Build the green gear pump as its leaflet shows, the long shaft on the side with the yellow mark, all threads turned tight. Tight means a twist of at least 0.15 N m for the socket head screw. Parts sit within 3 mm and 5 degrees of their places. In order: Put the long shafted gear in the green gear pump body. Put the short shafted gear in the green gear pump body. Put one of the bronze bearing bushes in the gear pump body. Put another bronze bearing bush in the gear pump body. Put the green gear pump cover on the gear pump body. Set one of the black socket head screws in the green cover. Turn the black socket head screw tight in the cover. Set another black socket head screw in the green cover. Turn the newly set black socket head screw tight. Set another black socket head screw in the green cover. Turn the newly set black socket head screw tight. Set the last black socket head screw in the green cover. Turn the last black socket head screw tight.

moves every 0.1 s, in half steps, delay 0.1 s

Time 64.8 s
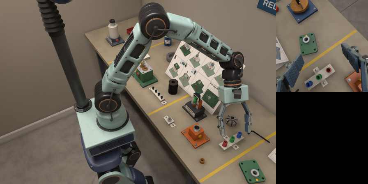C546 R586692377508582443401500487092e507588412

R553544451
R564554443500500500500
R567558440
R562556445499500499500
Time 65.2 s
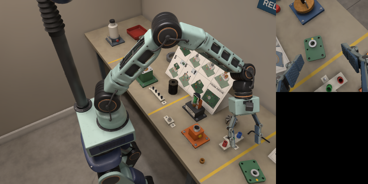C546 R597702367507582443401499488092e519596409

R550556454
R532558473
R515558487
R506548497
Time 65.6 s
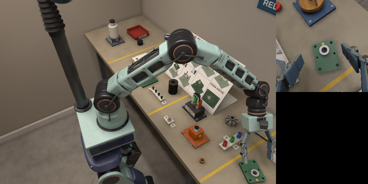C546 R607714357506582443401499488092e530609405

R503534500
R499518501
hold
hold
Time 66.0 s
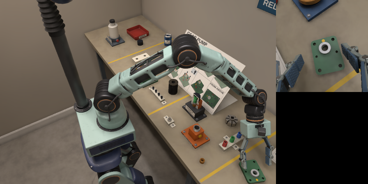C546 R608723357507581442401500488092e533613405

hold
R497508494
R491518492
R491528492
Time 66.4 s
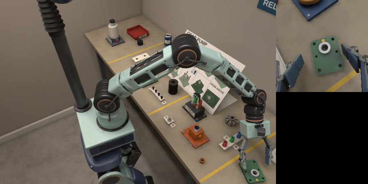C546 R608723357507582443401500488092e533613405

R494534494
R497532497
R499526499
R499514501500502500500
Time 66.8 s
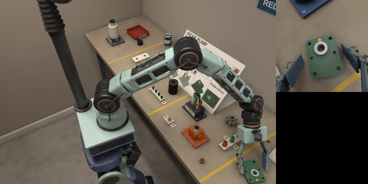C546 R606730355507581442401500488092e535616405

hold
hold
R500498500500500500468
hold
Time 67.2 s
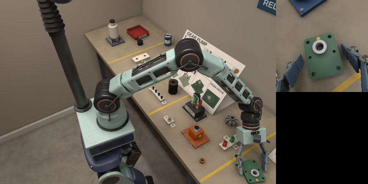C546 R606731355506581442401500489092e536617405

hold
hold
hold
hold
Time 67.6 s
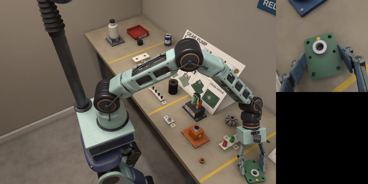C546 R606731355506581442401500489075e536617405

hold
hold
R500488500
R500474500500502500500
R499454501500512500500
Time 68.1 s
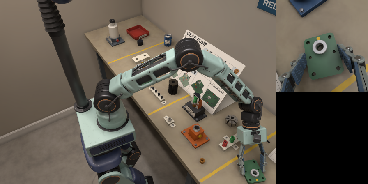C546 R606731355506581442401500488075e536617405

R494438509500522500500
R486422520503534500500
R475412534506542500500
R464414549510546498500
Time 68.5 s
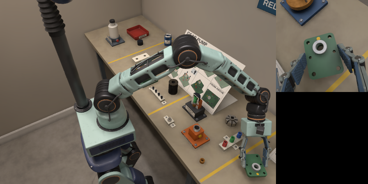C546 R604715358495583444400500509075e532611405

R453424563511546497500
R447438574511546497500
R443450581513546496500
R439458586514548494500
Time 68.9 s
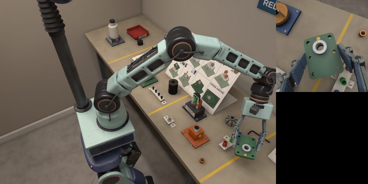C546 R594700373480587456409501542075e526603408

R436466586514548494500
R437474587513548493500
R437480590511548491500
R435482590508548491500
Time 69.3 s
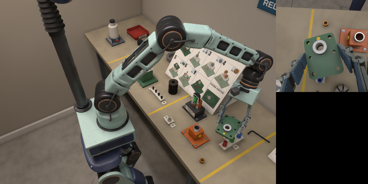C546 R580693392473593473430500571075e516594410

R435486590507548493500
R435490590506548494500
R433494591503548497500
R433496591500548500500
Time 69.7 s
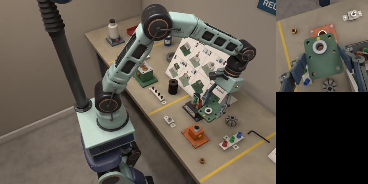C546 R566691411472595488460500592075e505586414

R435496590500546503500
R435498590500546506500
R433500591500548508500
R435500590502548513500
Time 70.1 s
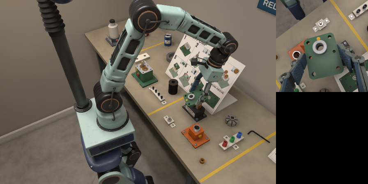C546 R552690431468595498494500600075e497583417

R435500590503546514500
R433500591504546516500
R433500591504548516500
R436500588506548517500
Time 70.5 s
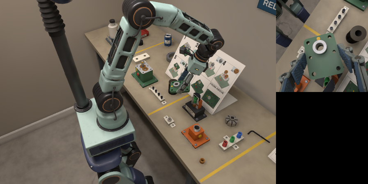C546 R537691451460591512529500596075e493581420

R436502588507548515500
R436504588509546514500
R436504588509546511500
R437506590507546510500
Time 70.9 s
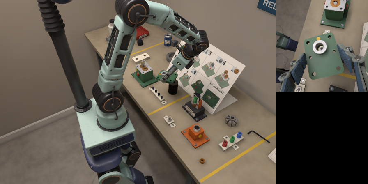C546 R523692471459585532561500579075e487579420

R440508584507544507500
R449514573504540504500
R460516556501534501500
R475514537503522500500
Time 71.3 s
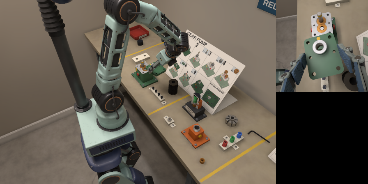C546 R511694489468582547583501556075e480577419

R486512520503512500500
R496506507500506500500
R499502501
hold
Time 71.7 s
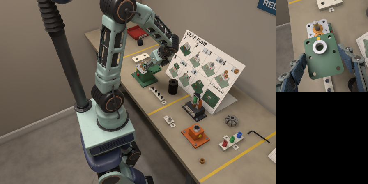C546 R508696493472582550588501548075e479577420

hold
R494500509
R488500519
R478500537501500499500
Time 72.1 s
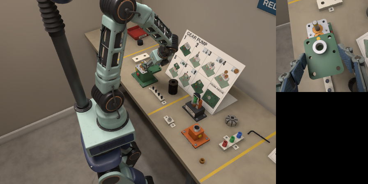C546 R508696494472582550588500548075e479577420

R468502553
R463502561
R463502561
R469506548501500499500
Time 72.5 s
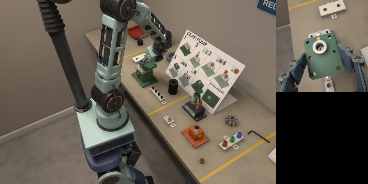C546 R500697506472582550588500548075e479578425

R479512533
R490514516
R500518503500500500500
R501528499
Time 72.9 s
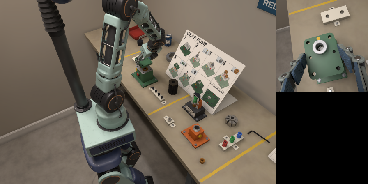C546 R496700513473582551588499548075e481579428

R500536497
R500534497
R500528497
R500520500
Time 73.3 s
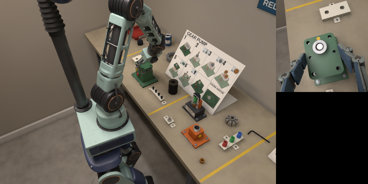C546 R497707512473582551588499548075e485581431

R500514500
hold
R500502497
hold
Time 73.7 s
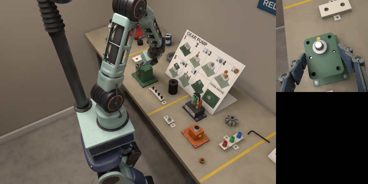C546 R496710513473582551587499548075e487582433

hold
R500504497499500499513
hold
hold
R500498500500500500500
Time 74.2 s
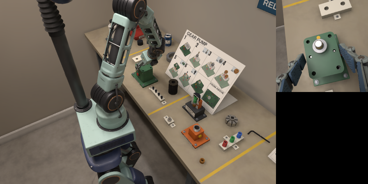C546 R496711512473582550587499548088e487582433

hold
hold
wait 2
R500488500
R500472500
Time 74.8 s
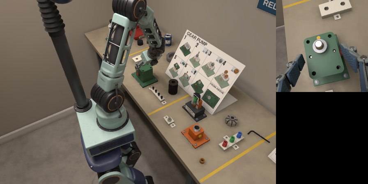C546 R496710512473582550587499548088e487582433

R500456500
R499448501500498500500
R501458499499488499500
R503470494496474499460
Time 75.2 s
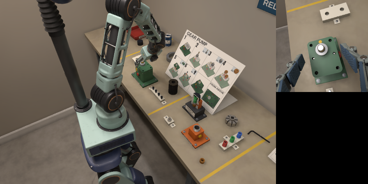C546 R496701512473582550587499550088e481579428

R505482486494460497460
R508490477491450494460
R511494472493444493460
R511496472494442492460
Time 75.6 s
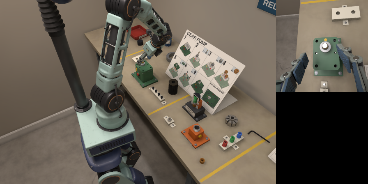C546 R498697509463585537570499571064e483580430

R511498472494444492472
R511498472496442490500
R510500473497444489500
R511500472497444489500
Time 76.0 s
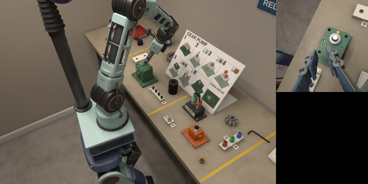C546 R500696502457589516533499594022e487583434

R512500473497444489500
R512502473500442489500
R512504473501444490500
R512506473503444489500
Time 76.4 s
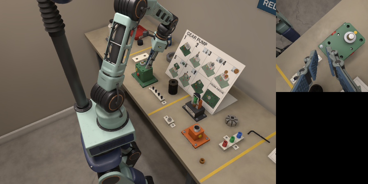C546 R503696495464593495484499599022e488584437

R511512474503444489500
R510514476504444490500
R511516477506444491500
R510520479507442490500
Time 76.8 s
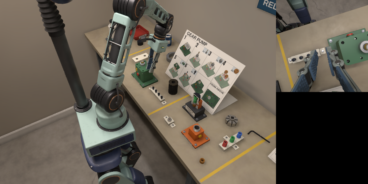C546 R506699491474596486449499586022e487584437

R508524483508442491500
R507524484508444491500
R507526487510444493500
R507526490510444496500
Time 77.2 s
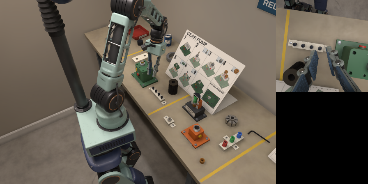C546 R508703486488598483417499556022e485583435

R506528491510442496500
R504528493510444496500
R501528496511444497500
R503528497511444500500
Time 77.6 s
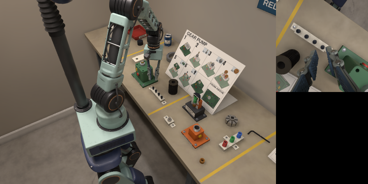C546 R509710485498599487401500515022e485582433

R503528497513442501500
R501528499511444503500
R500526500510450501500
R500524500509458503500
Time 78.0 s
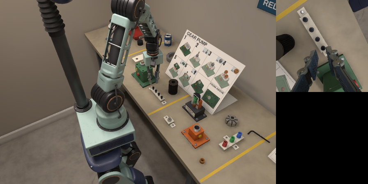C546 R509716484501600496404500472022e487582432

R499522499506472503500
R499518499501488501500
R500512500
hold
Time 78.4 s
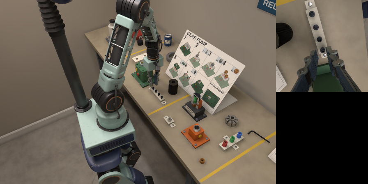C546 R509721484500600500413500451022e490583432

hold
hold
R497508500
R496518499
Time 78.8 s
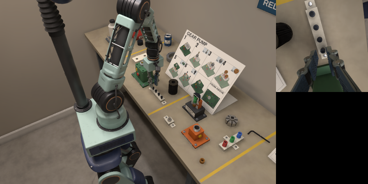C546 R509722484500600500413500451022e491583432

R499522499
R500520500
R500514500
hold
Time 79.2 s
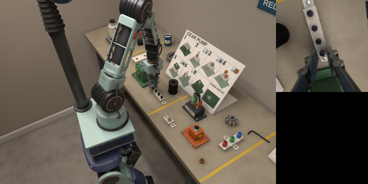C546 R509726484500600500413500451022e493585435

hold
R500498500500500500478
hold
R500500500
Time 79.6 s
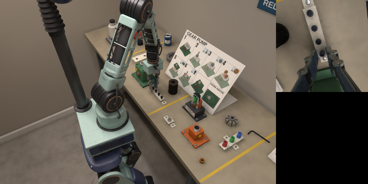C546 R509726484500600500413500451018e493585435

hold
hold
hold
hold
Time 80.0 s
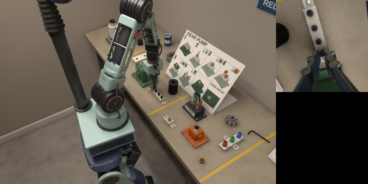C546 R509726484500600500413500451012e493585435

hold
R500492500
R500482500
R500472500
R500466500500498500500
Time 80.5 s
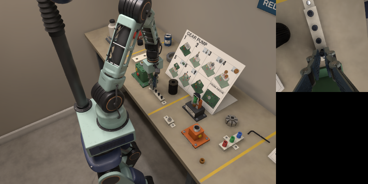C546 R509723484500600500413500451012e491584433

R500458500500492500500
R500454500500484500500
R500452503500468500500
R500454503500452500500
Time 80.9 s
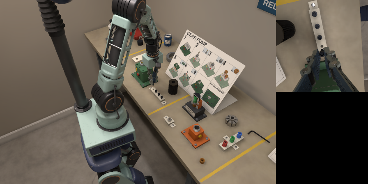C546 R509714484500600500417500443012e487581428

R497452503500444500500
R496452504500444500500
R494452509500442500500
R492454511499442501500
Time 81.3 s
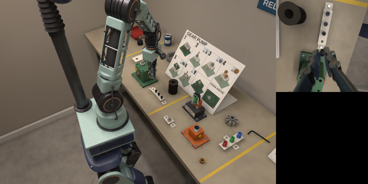C546 R508702485501600500452500412012e481578421

R489456514500442500500
R486460520501442501500
R479468527500444500500
R476478533500444500500
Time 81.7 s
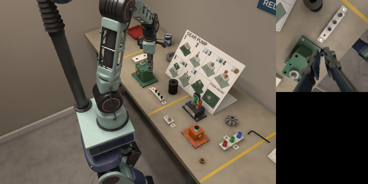C546 R504693489500600500494500400012e479577420

R472490537500442500500
R471498539500442500500
R471504539500444500500
R472508537501446501500
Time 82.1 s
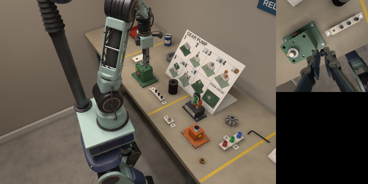C546 R499692497501600500533499406012e482578422

R478512531501452501500
R485518521501462501500
R492524511501478501500
R497526503
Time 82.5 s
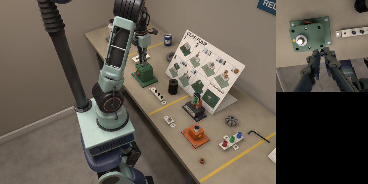C546 R494696503500600500562500422012e489581428

R499518499
hold
hold
hold
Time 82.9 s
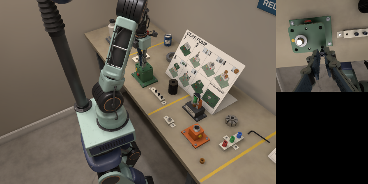C546 R494698503500600500562500422012e490582428

R501508501
R503516500
R503520500
R501520499
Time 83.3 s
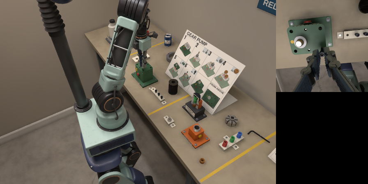C546 R495701503499600500562500422012e491583430

R500520500
R500520500
R500518500
R500516500
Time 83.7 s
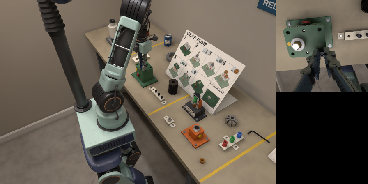C546 R495706503499600500562500422012e493584432

hold
hold
R501504499499548499500
R501502499499598499500
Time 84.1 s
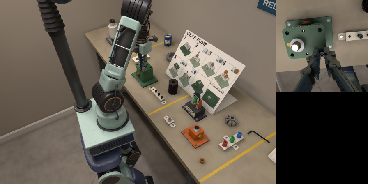C546 R495706503500600500551501414012e492584432

R501502499499616499500
R501502499499618499500
R501502499497618500500
R501502499499618501500
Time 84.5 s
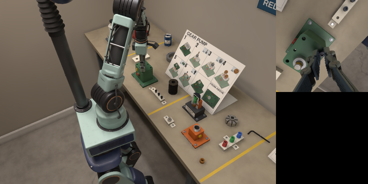C546 R495706503500600501476501403012e487582433

R501502499499618501500
R501502499497616500500
R501502499499616499500
R501502499499618499500
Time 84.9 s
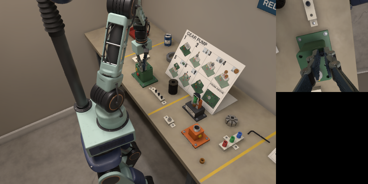C546 R495706503500600500410500457012e482581435

R503502500500618500500
R503502500500616500500
R503502500499618501500
R503502500499616501500
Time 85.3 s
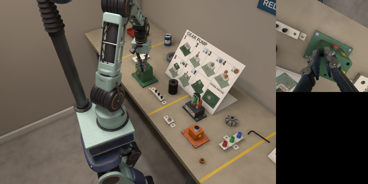C546 R494706503500600500410500543012e477581437

R503502500500618500500
R503502500500618500500
R503502500500618500500
R503502500499616499500
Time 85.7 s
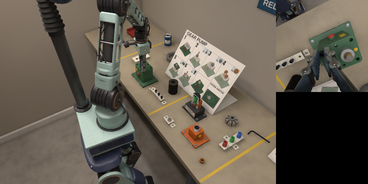C546 R494706503500600500476500597012e473581438

R503502500499618499500
R503504500500616500500
R503504500500618500500
R503504500500616500500
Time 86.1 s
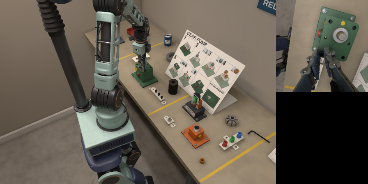C546 R494706503500600501569500572011e469581440

R504504499499616499500
R504504499499610501500
R504504499500566500500
R503504500499524499500
